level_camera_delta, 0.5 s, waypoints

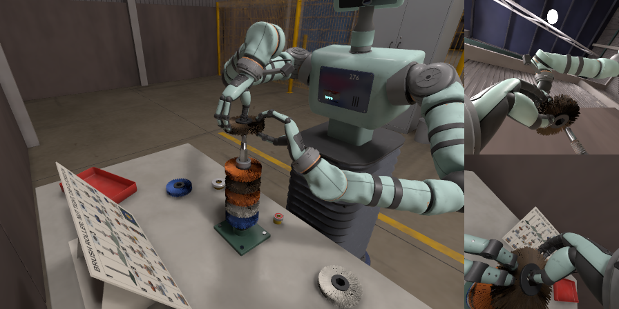R 6 211 558, 0 100 0, -79 0 -61, 32, tips 13 17 104, 20 62 105, 5 61 105. L 70 216 558, -86 0 50, 0 100 0, 26, tips 12 -20 105, 20 -58 105, 4 -59 105. Base. Camera 585, 0 46 89, 100 0 0

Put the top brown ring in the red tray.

R500500500500500500485t501517496i499491498m500493498 L516501490500500500505t501502500i500497500m501498500 B500500500
